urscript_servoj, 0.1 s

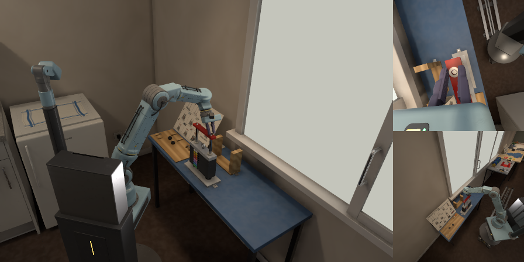R joints 47 26 14 87 -66 97 -94, 398 -381 334, -41 -32 -85, -65 76 3, 18. Torso joints 447. Base. Camera -909 -572 1108, 85 17 -50, 22 -98 3
servoj([0.8185, 0.4606, 0.2431, 1.5141, -1.1509, 1.6926, -1.6425])
rq_move(190)
set_torso([0.447])
set_base([0.000, 0.000, 0.0000])

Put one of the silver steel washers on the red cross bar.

servoj([0.8151, 0.4681, 0.2418, 1.5241, -1.1526, 1.6816, -1.6258])
rq_move(207)
set_base([0.000, 0.000, 0.0001])
